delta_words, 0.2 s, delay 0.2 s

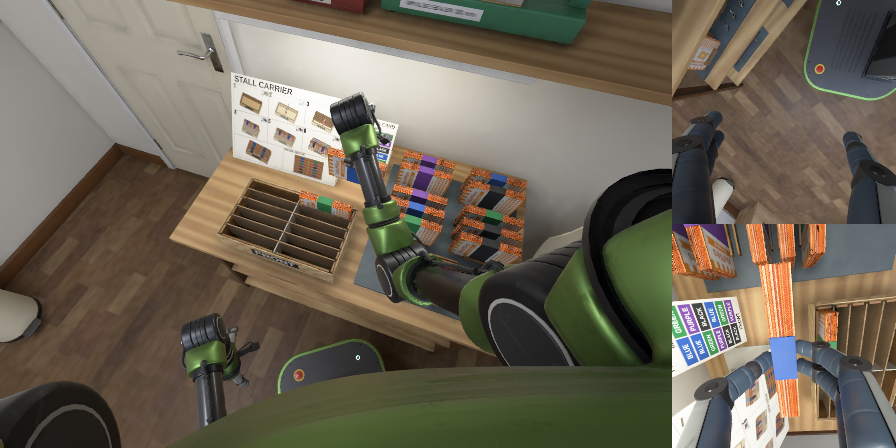R 59 660 561, 1 100 4, -35 4 -93, 20, tips 0 -18 145, 12 19 146, -12 19 146. L -278 918 59, -6 98 16, 35 17 -92, 126, tips 0 75 145, 12 -74 147, -12 -74 147. Base. Head -15 62. Camera 904, 0 89 47, 100 0 0

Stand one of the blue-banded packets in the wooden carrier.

R left 120 up 1 near 2 tipnear 1 tipleft 1 close 15t500510497i500492497m500491497 L right 0 tipaway 0 B500500500
